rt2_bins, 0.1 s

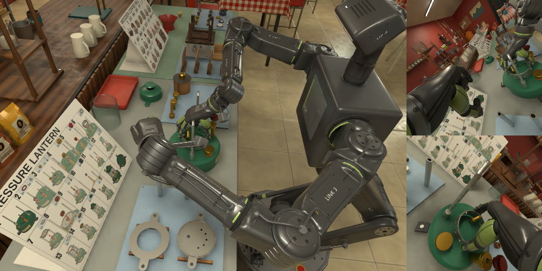R 467 4 106, 1 0 -100, 100 1 1, 86, tips 15 -3 125, 23 99 126, 6 98 126, -11 43 56, -22 42 51. L 563 191 245, 14 -34 -93, -37 85 -37, 28, tips 16 -17 107, 16 -76 108, 6 -44 74, -10 -40 66, -21 -39 59. Base. Camera 408 705 808, 3 -71 -71, -99 -9 5

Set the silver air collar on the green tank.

0 128 128 127 128 128 128 65 128 128 128 128 128 128 128 128 128 128 128 128 128 128 128 128 128 128 128 128 128 181 128 128 128 128 128 128 128 128 128 128 128 128 128 128 128 128 128 128
